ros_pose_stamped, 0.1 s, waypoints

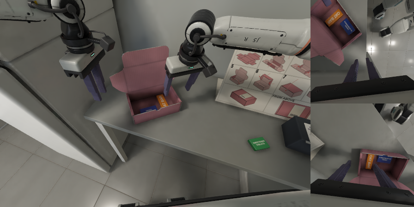R 519 -136 116, 19 5 -98, -22 98 0, 88. L 484 159 161, -1 5 -100, -96 27 2, 30. Base. Head -6 50. Camera 146 -7 491, 63 -6 -77, -10 -100 0
right_pose: {position: {x: 0.5194, y: -0.1359, z: 0.1162}, orientation: {x: -0.110, y: 0.989, z: 0.013, w: 0.099}}
right_gripper: {position: 0.0880}
left_pose: {position: {x: 0.4839, y: 0.1586, z: 0.1608}, orientation: {x: -0.602, y: 0.798, z: 0.023, w: 0.010}}
left_gripper: {position: 0.0301}
base: {forward: 0.0000, left: 0.0000, turn_left: 0.000}
head: {pan: -0.098, tilt: 0.881}

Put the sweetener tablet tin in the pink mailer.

right_pose: {position: {x: 0.4984, y: -0.2065, z: 0.1156}, orientation: {x: -0.110, y: 0.989, z: 0.011, w: 0.097}}
left_pose: {position: {x: 0.4833, y: 0.1593, z: 0.1608}, orientation: {x: -0.606, y: 0.795, z: 0.023, w: 0.010}}
base: {forward: 0.0002, left: 0.0000, turn_left: 0.000}
head: {pan: -0.082, tilt: 0.877}
